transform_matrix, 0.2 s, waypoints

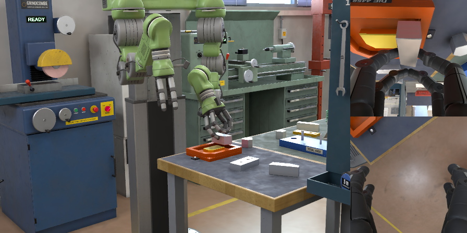R 542 -251 232, 9 6 -99, 94 -34 7, 126, tips 18 -74 147, 18 74 147, -18 74 147, -18 -74 147. L 433 39 74, 53 11 -84, -20 98 1, 23, tips 18 19 146, 18 -20 147, -18 -5 140, -18 5 140. Base. Camera 1880 -886 476, -88 44 -19, 45 89 -3
right matrix: 0.335 0.938 0.094 0.542 0.938 -0.341 0.060 -0.251 0.088 0.068 -0.994 0.232; gripper: 0.126; thumb: 0.018 -0.074 0.147; index: 0.018 0.074 0.147; middle: -0.018 0.074 0.147; ring: -0.018 -0.074 0.147
left matrix: -0.824 -0.195 0.532 0.433 -0.159 0.981 0.113 0.039 -0.544 0.009 -0.839 0.074; gripper: 0.023; thumb: 0.018 0.019 0.146; index: 0.018 -0.020 0.147; middle: -0.018 -0.005 0.140; ring: -0.018 0.005 0.140
base: 0.000 0.000 0.000

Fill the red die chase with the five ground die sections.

right matrix: 0.334 0.938 0.094 0.541 0.938 -0.341 0.059 -0.251 0.088 0.069 -0.994 0.232
left matrix: -0.827 -0.195 0.528 0.433 -0.162 0.981 0.108 0.040 -0.539 0.004 -0.842 0.070; gripper: 0.008; thumb: 0.018 -0.015 0.127; index: 0.018 0.027 0.115; middle: -0.018 0.023 0.122; ring: -0.018 -0.023 0.122
